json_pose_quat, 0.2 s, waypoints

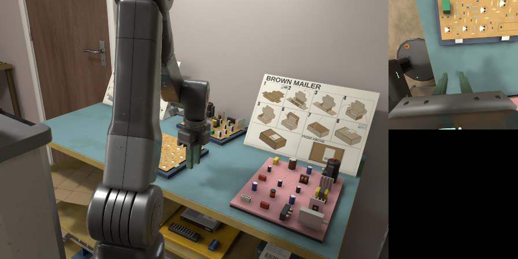R 433 88 79, 0 1 -100, 100 -4 0, 27. Base. Camera -286 -362 568, 77 49 -41, 54 -84 3
{"arm": {"position": [0.433, 0.088, 0.079], "rotation": [0.004, -0.719, -0.695, -0.003], "gripper": 0.027}, "base": [0.000, 0.000, 0.000]}

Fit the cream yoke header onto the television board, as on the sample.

{"arm": {"position": [0.432, -0.021, 0.079], "rotation": [-0.001, -0.731, -0.683, -0.001]}, "base": [0.000, 0.001, 0.000]}
